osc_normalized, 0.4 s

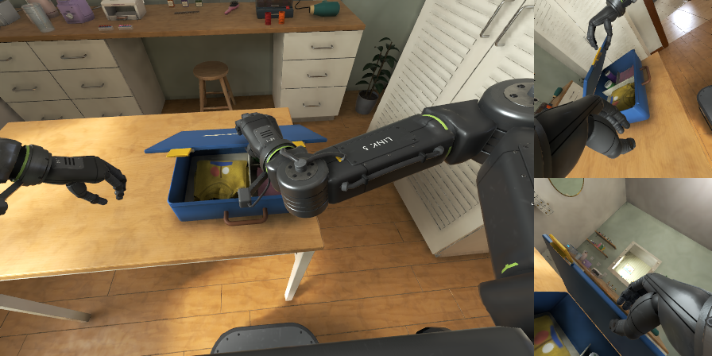R 478 13 232, 63 25 -73, 68 28 68, 23, tips 12 21 104, 18 57 105, 4 57 106, -11 57 102, -23 58 91. L 403 295 162, 0 0 -100, -48 88 0, 16, tips 13 -25 104, 18 -53 105, 4 -54 105, -10 -54 102, -23 -56 92. Base. Camera 128 -4 544, 62 -5 -79, -8 -100 0

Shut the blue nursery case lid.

[-0.081, -0.014, -0.151, 0.028, -0.059, -0.018, 0.47, 0.000, 0.000, 0.000, 0.000, 0.000, 0.000, 0.000, 0.000, 0.000, 0.000, 0.000, 0.000, 0.000, 0.000, 0.000, 0.000, -0.002, 0.000, 0.000, 0.000, 0.000, 0.62, 0.000, 0.000, 0.000, 0.000, 0.000, 0.000, 0.000, 0.000, 0.000, 0.000, 0.000, 0.000, 0.000, 0.000, 0.000, 0.000, 0.000, 0.000]
